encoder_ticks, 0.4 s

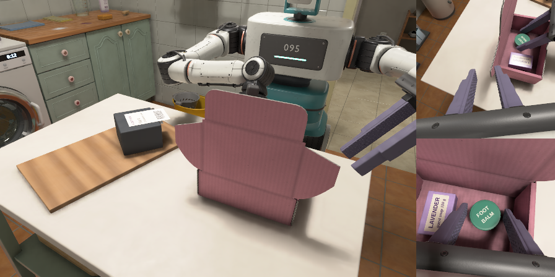R joints 82 17 -76 95 -130 91 71, 586 -26 31, 57 2 -82, 3 -100 0, 69. L joints 94 30 -53 48 -84 94 -44, 650 192 201, 25 -59 -77, -92 -40 0, 35. Torso joints 196. Base. Camera 1088 117 469, -78 -33 -53, -40 92 2
2983,2239,1178,3128,566,3086,2855,69,3120,2390,1448,2598,1089,3122,1545,35,196,0,0,2048

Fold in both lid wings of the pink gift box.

3066,2234,1243,3123,648,3157,2814,69,3120,2389,1448,2598,1089,3122,1545,35,196,0,0,2048
